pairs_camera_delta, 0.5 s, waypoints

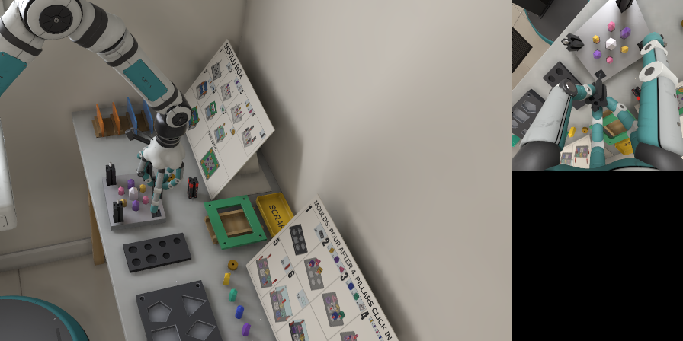R -256 29 1558, -25 69 67, 92 -4 39, 22, tips 0 -19 146, 96 -31 142, 11 15 146, -11 15 146, -90 -29 145. Base. Camera 1335, 15 -68 -72

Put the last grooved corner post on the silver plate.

position x=-5 y=+23 z=+24 grip=-14 thumb thumb_x=+0 thumb_y=+15 thumb_z=-9 index index_x=+0 index_y=+0 index_z=+0 middle middle_x=-4 middle_y=-13 middle_z=-7 ring ring_x=+3 ring_y=-12 ring_z=-7 little little_x=+0 little_y=+0 little_z=+0 | base forward=+0 left=+0 turn_left=+0.0
